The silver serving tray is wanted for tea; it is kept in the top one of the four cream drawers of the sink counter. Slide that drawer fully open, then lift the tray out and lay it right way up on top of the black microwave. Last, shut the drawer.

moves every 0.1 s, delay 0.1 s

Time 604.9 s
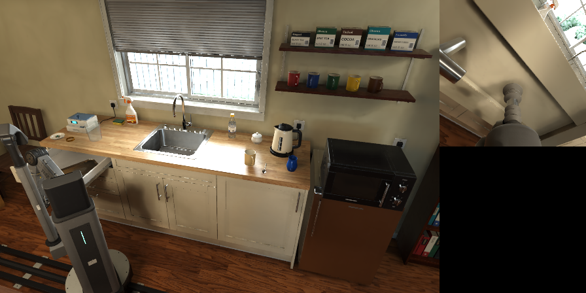C531 R212814644528500596542410488000e213729608

R487501461e486501469
R489501466e489501470
R491501473e492501477
R492501478e494502485
R494501483e496501488
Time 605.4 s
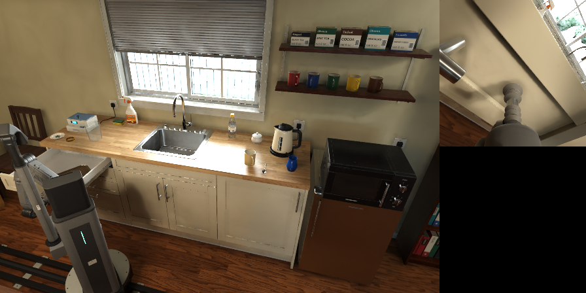C531 R206814624528500596542410488000e206729591

R495501486e497500488
R495501489e498500487
R496501491e498500488
Re498500492
hold
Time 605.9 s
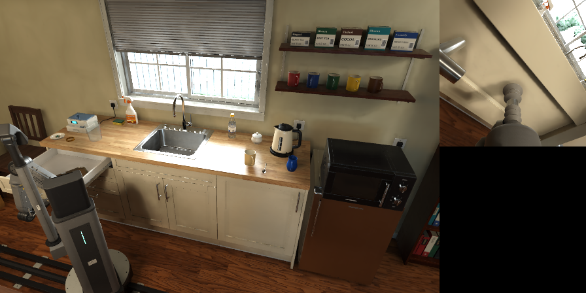C531 R205814618528500596542410488000e205729585

hold
hold
R498501497500500500530
hold
hold
hold
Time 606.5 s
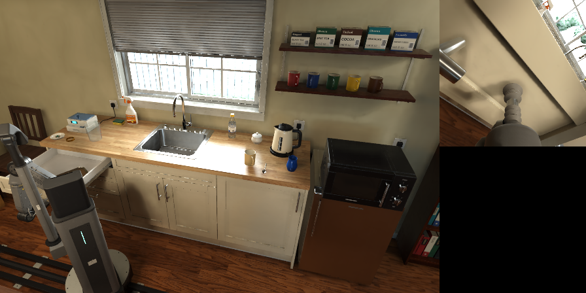C531 R205814618528500596542410488000e205729584

R499500498
hold
R499500498499500500500
R498500493
R497498486498500502500
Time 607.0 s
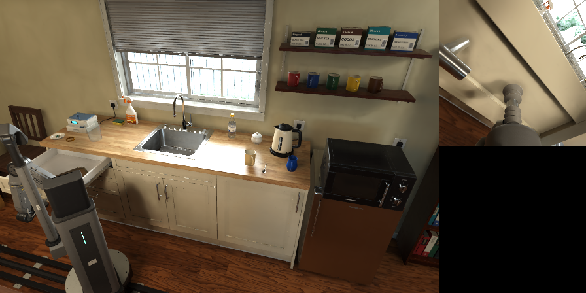C531 R204814617528501596542410489040e204729584

R494495480496501504500
R494487481493502507500
R497477488490502509500
R499469495488502511500
R500464499488502512500
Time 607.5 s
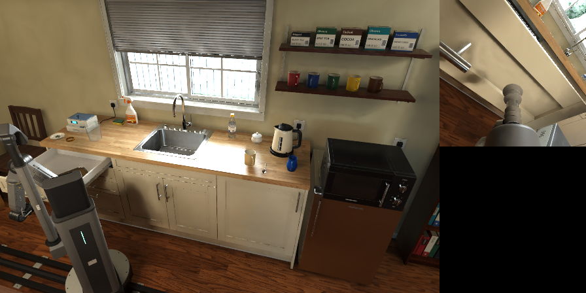C531 R202808608529514595551414497040e213720581

R500464503487503512500
R499466506487503512500
R498471510487502512500
R497476515487502512500
R495482521487503513500
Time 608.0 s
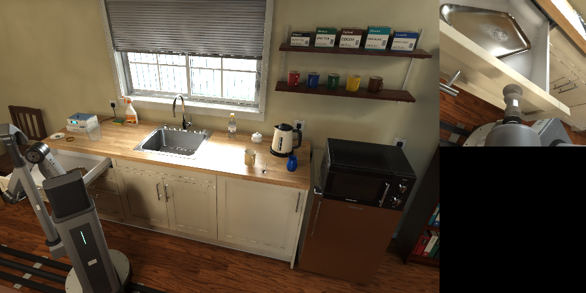C531 R201791610527540588568428513040e244702579

R494489527487503513500
R492494532487502512500
R491499536487502512500
R491502538487502513500
R491503539487502513500
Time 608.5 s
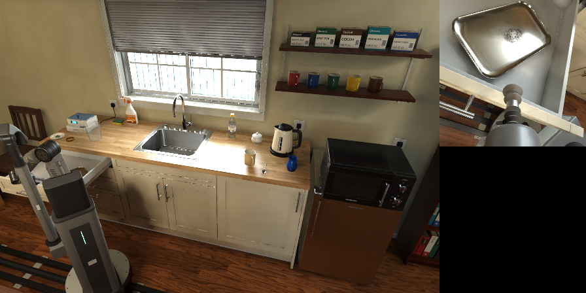C531 R197784626517568571585453525040e259699578

R490504541488502513500
R489507545487502513500
R489509547487502512500
R488511548488502512500
R488513548489502511500
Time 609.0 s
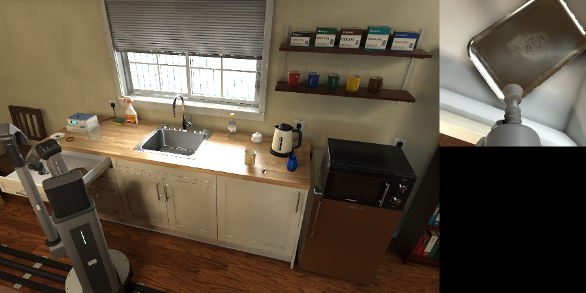C531 R192787650501586551594482529040e255700585

R489515548489502511500
R490515544490502510500e489513539
R490514539492501508500e496515541
R492512532493501507500e500515538
R493510526494501506500e503513532
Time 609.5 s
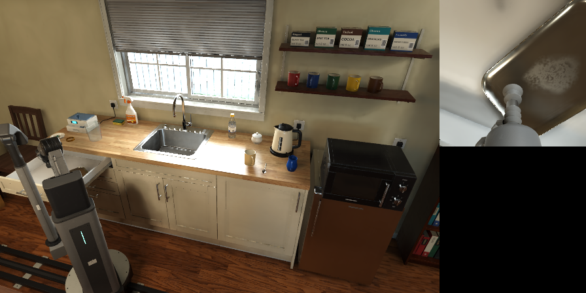C531 R186794675486593534596505527040e248707605

R495507519496500505500e503511524
R497505513497500503500e503508516
R498502507498501502500e502505510
R499501503
hold
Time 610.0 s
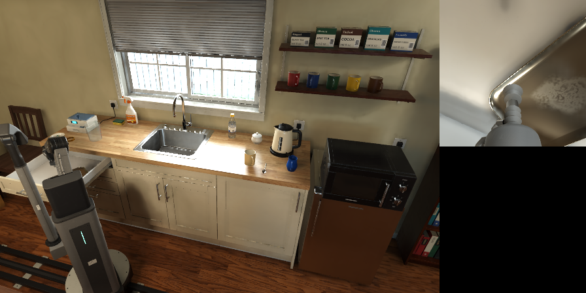C531 R183798685479594527596514525040e249712617

hold
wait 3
R499501499
hold
hold
hold
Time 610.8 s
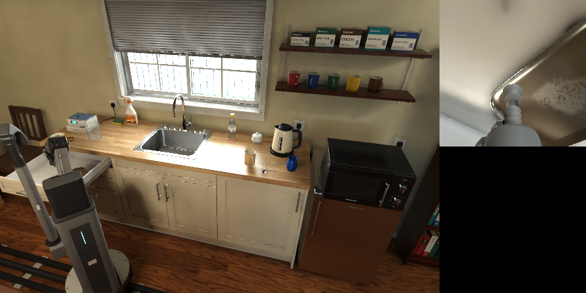C531 R183798685479594527596515525040e249712617

R503501499499500499500
R508504496
R514507493498500498500e510498502
R519509491496500497500e514499504
R525512489495500496500e516499503
R529514486495500495500e518498502
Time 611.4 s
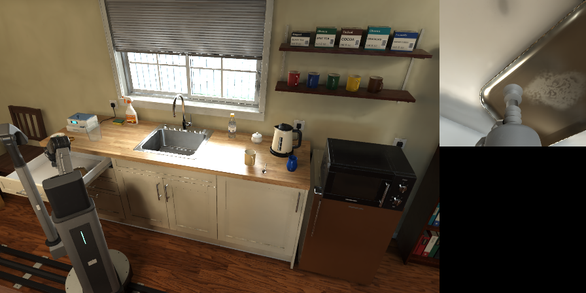C531 R189801682482595523596513524040e253712617

R531517485494500494500e519499504
R530520485494500494460e518502507
R521523490495500495500e514507513
R511525495496500496500e509512519
R504524498497500497500e505513519
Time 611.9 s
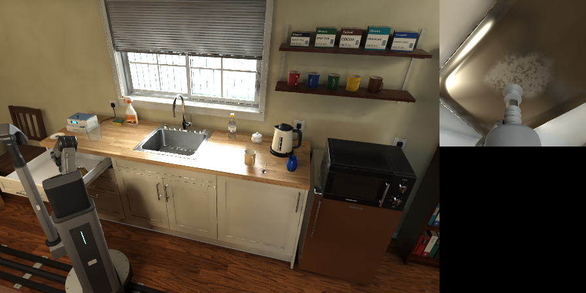C531 R204811675491599514597505523040e262712621

R501519499e501510515
R500514500499500499500
R500510500
R500508500
R500507500
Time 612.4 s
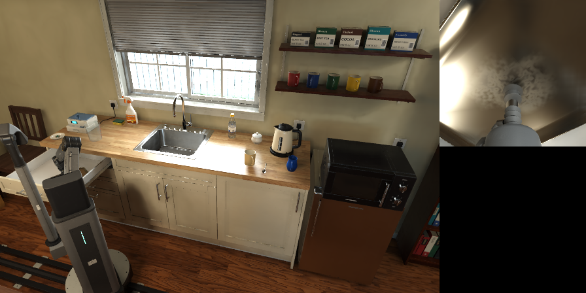C531 R205821675494599511597503523000e263718628

R500505500
hold
hold
R500498499
R500494499
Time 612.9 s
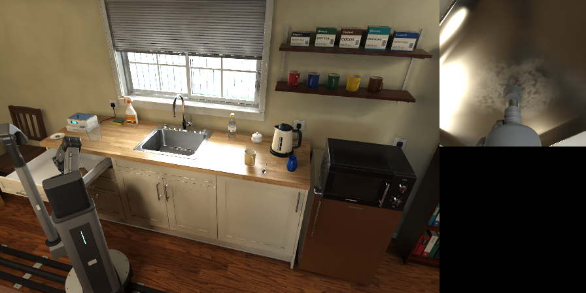C531 R205822675495599510597503523000e262718629

R500486500
R500478500
R500470500
R500466500e510491487
R500462500e513492488
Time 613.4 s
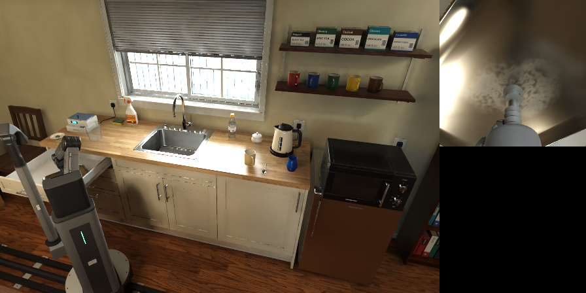C531 R205814674495599510597503523000e264715625

R500458500e514492488
R500453499e516493490
R501452499e516494490
R505456493499498500500e517494488
R508462486499496500500e519494486
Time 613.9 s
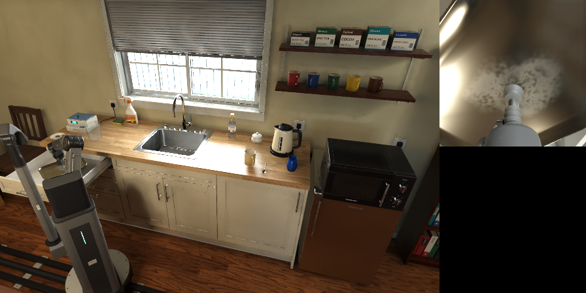C531 R205791674495599511597503523000e272711619

R512473480499495499500e521495487
R513484477498494499500e523499491
R513491479498495499500e523502495
R511495483499496499500e521504498
R507498487499496500500e516504501
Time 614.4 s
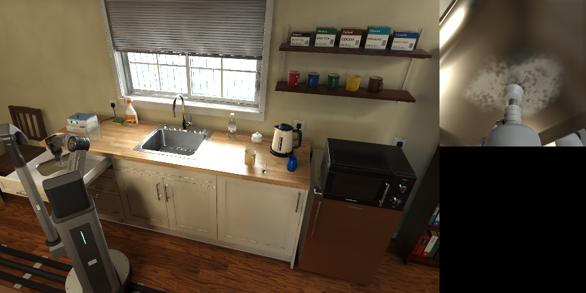C531 R211779664495600507595502532000e284709613

R505498491e511504502
R503498495500499500500
hold
hold
hold
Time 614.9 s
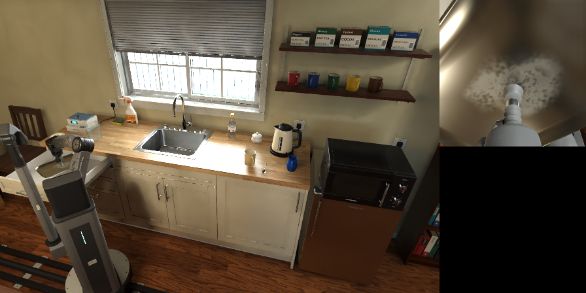C531 R213779660495600507593502536000e290711613

R500497500
R500495500
R500491500e500493500
R500486500e500487500
R500482500e500482500
R500478500e500480499
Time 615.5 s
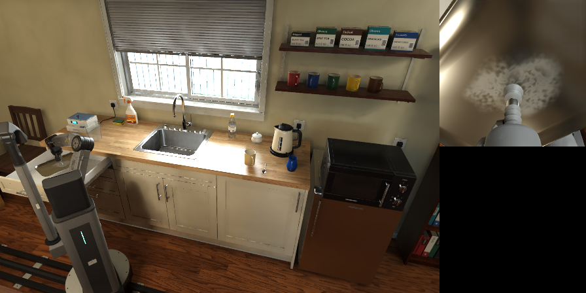C531 R213776660495600507593502536000e290708613

R500474500e500479499
R500472499e501479498
R500475499e500479499
R501478500e500479500
R501477500e500479499
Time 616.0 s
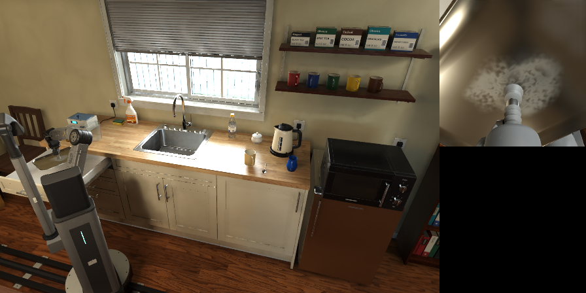C531 R213763660495600507593502536000e290697613

R500478499e500480499
R500480499e499480500
R500479500e500480500
R500476500e500480499
R500477500e500480499
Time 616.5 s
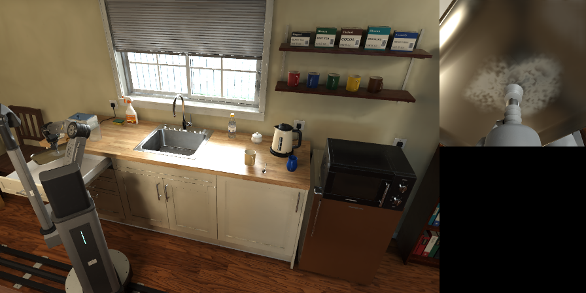C531 R213752660495600507593502536000e290685613

R500479500e500480500
R500479500e500480500
R500479499e500480500
R500478499e500479499
R500478500e500479499
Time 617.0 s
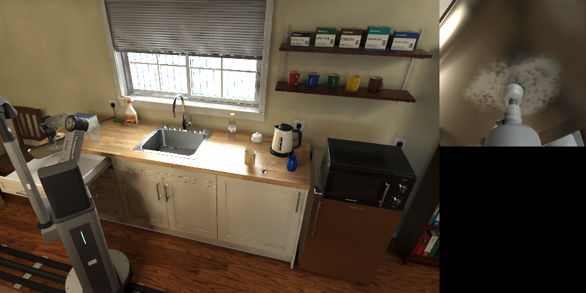C531 R213741660495600507593502536000e290674613

R501477500e500479499
R500476500e500479499
R500477500e500479500
R500478500e500479500
R500478499e500479499
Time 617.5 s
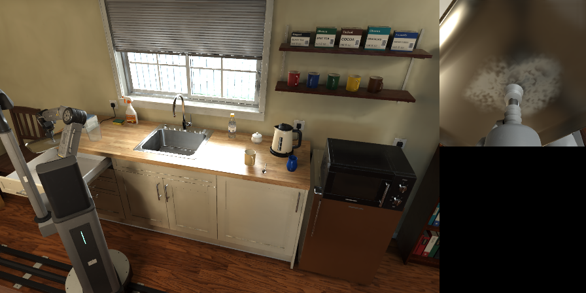C531 R213730660495600507593502536000e290663613

R500478499e500480499
R500481500e500480500
R501485500e500482501
R500490500e500489501
Re500496500
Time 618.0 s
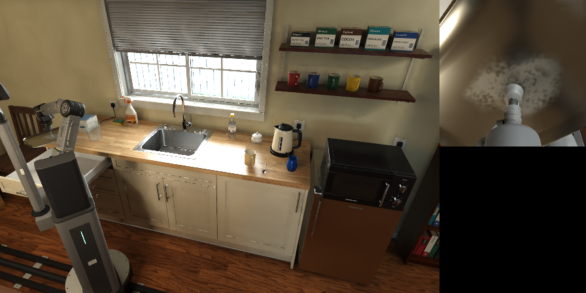C531 R213720660495600507593502536000e290652613

hold
hold
hold
B498498498
B493495496
B488490493
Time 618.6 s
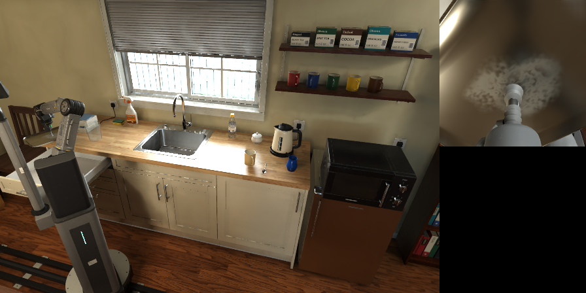C531 R214719660495600507593502535000e290651613

B484486490
B480482488
B477478486
B472475483
R501497499 B469471481
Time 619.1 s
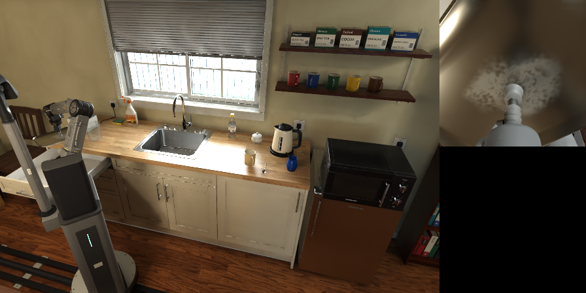C531 R233719659495600507595502531000e304651609

B466467479
B463464477
B461460475
B460456473
B458453472
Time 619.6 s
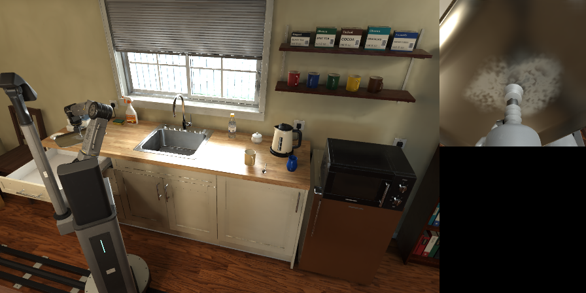C531 R269719655496600507597502523000e335651600

B457450471
B457447470
B457445469
B458443468
B459442468
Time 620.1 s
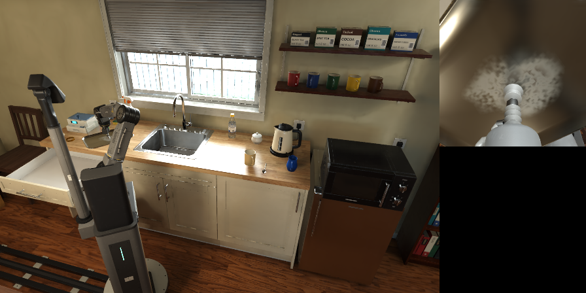C531 R318719650497600508599502511000e376651587

B460441469
B462440469
B464440469
B466441470
B469442471
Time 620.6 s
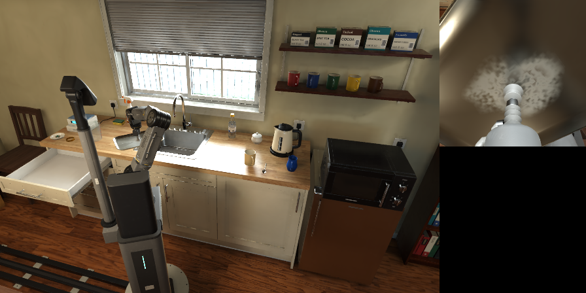C531 R370719643498600508600502499000e419651573

B472444472
B474446473
B477449475
B480452477
B482455478
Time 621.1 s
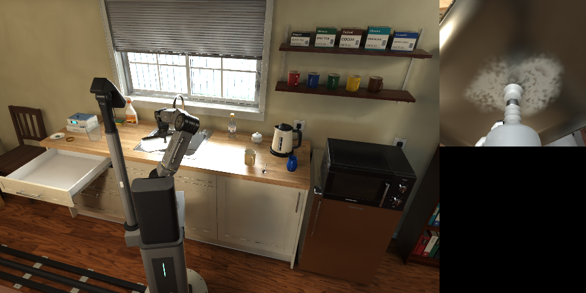C531 R414719635498600508599502489000e457651560

B484459480
B487464483
B489470485
B491475488
B494479490
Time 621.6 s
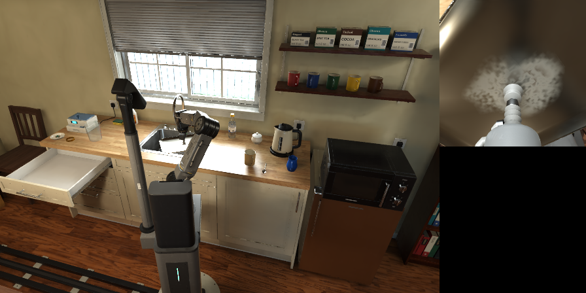C531 R443719630499600508598502482000e482651551

B495485493
B497491495
B499496498
B499497499
B498493497
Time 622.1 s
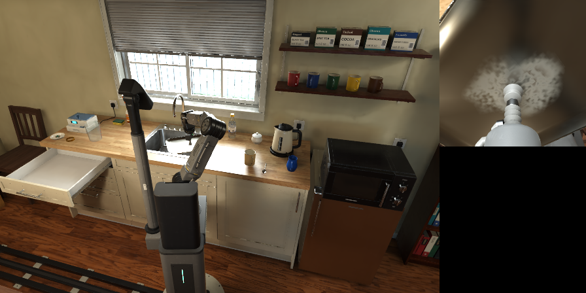C531 R451719628499600508598502480000e490651548

B496486494
B494480491
B493475488
B492470486
B490465484
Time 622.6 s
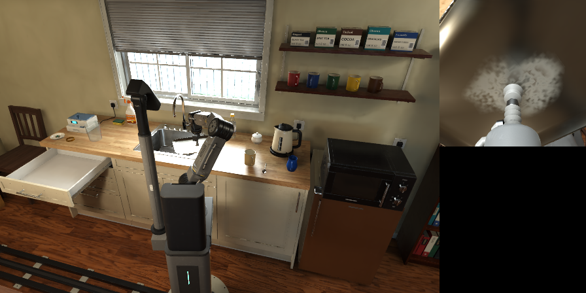C531 R464719625500600508597502477000e499651545

B490459481
B490455479
B488451477
B488446476
B490442474
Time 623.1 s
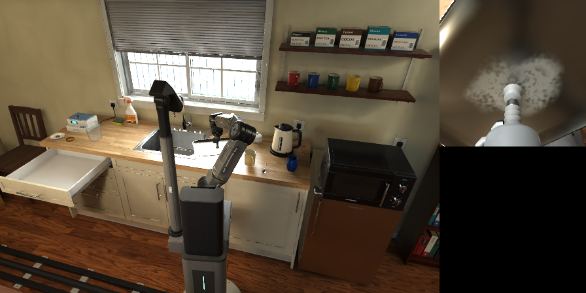C531 R498719618500600508595502469000e525651535

B490438473
B490436471
B492433470
B493431470
B494430470
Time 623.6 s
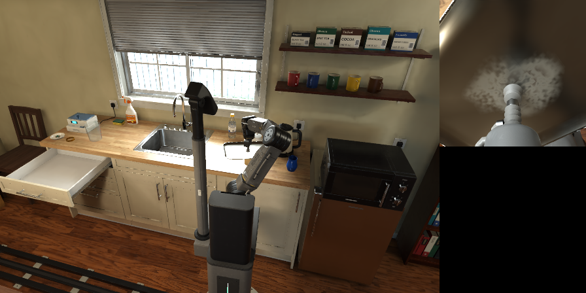C531 R545719606501600508591502459000e562651521

B497429469
B498428469
B499429469
B502430469
B503431470
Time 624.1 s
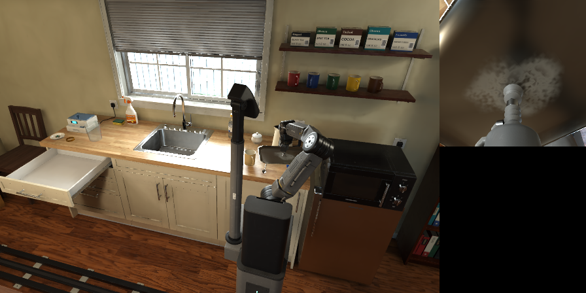C531 R597719591502600508585502448000e603651504

B504434471
B506437472
B507440473
B508443474
B508447476
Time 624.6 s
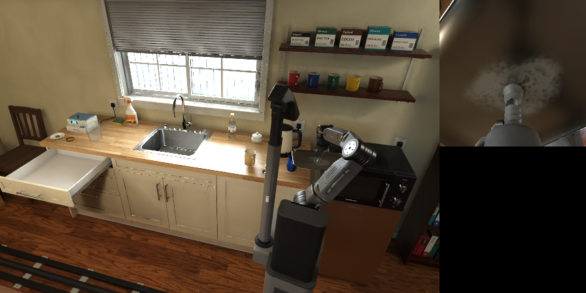C531 R639719578503600508580502440000e640651489

B508452479
B509457481
B508462482
B507467484
B507472487
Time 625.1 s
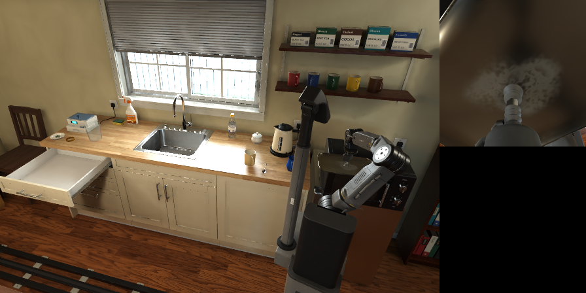C531 R675719565503600507574502433000e666651477

B506478490
B504484493
B502490495
hold
hold
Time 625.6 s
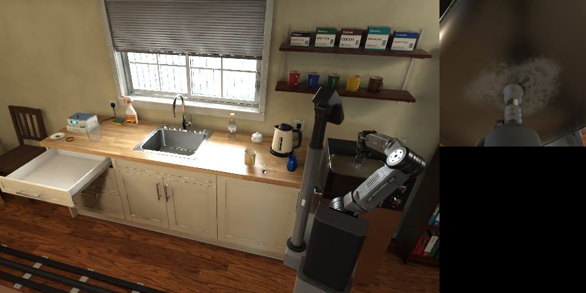C531 R688719561504600507572502431000e678651472

hold
hold
hold
hold
R502498503
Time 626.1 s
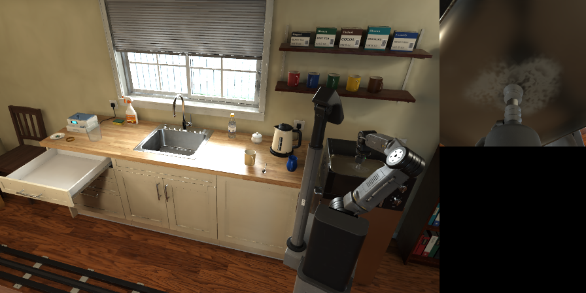C531 R687719561504600507572502431000e678651472

R504498507
R507498512
R510498516
R514498522
R517498527
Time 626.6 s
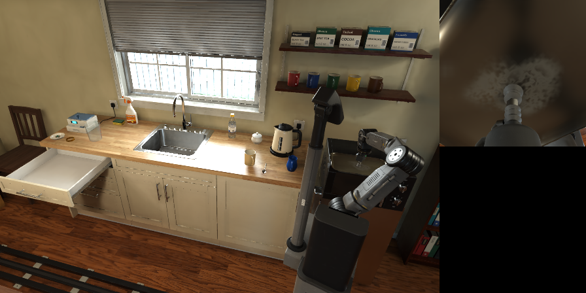C531 R691719567504600507572502431000e681653477

R520499532
R522499536
R525498540
R526498542
R526499542
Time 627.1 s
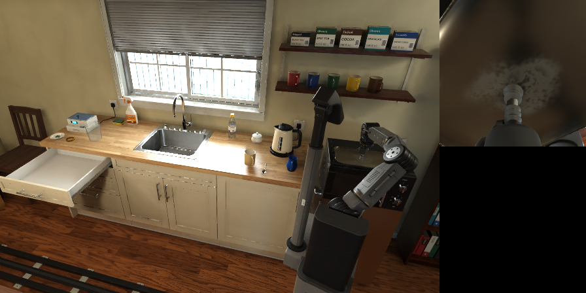C531 R704719587503600507572502431000e689662495

R526499542
R524499539
R522502535
R517508527
R513513520
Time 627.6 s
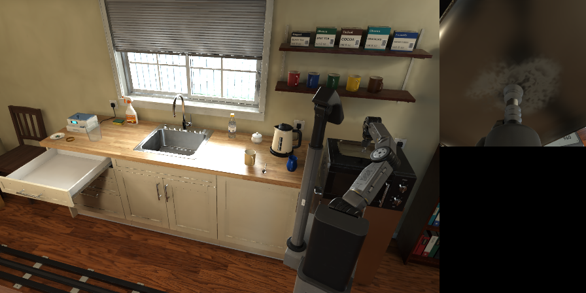C531 R717722608503600507572502431000e691679519

R509513514
R506512509
R503510505
R502507502
R500505501
